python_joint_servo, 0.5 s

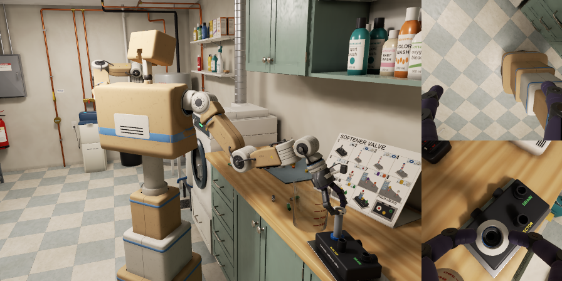R joints -12 40 111 76 -5 -84 90, -126 -855 149, -12 -53 -84, -98 21 0, 36, tips 0 -26 130, 0 27 131. L joints 132 48 -122 106 -84 26 -129, 365 367 276, 0 0 -100, 0 -100 0, 126, tips 0 75 146, 0 -74 147. Torso joints 618. Base. Camera -1129 -924 642, 85 46 -26, 47 -88 -2
right.servo_j([-0.201, 0.690, 1.943, 1.327, -0.080, -1.466, 1.573])
right.gripper.move(0.036)
right.move_thumb(0.000, -0.026, 0.130)
right.move_index(0.000, 0.027, 0.131)
left.servo_j([2.304, 0.838, -2.129, 1.844, -1.464, 0.451, -2.247])
left.gripper.move(0.126)
left.move_thumb(0.000, 0.075, 0.146)
left.move_index(0.000, -0.074, 0.147)
torso.move(0.618)
base.move(0.000, 0.000, 0.000)

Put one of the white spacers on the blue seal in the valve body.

right.servo_j([-0.188, 0.649, 1.928, 1.261, -0.067, -1.358, 1.565])
right.gripper.move(0.020)
right.move_thumb(0.000, -0.023, 0.129)
right.move_index(0.000, 0.022, 0.129)
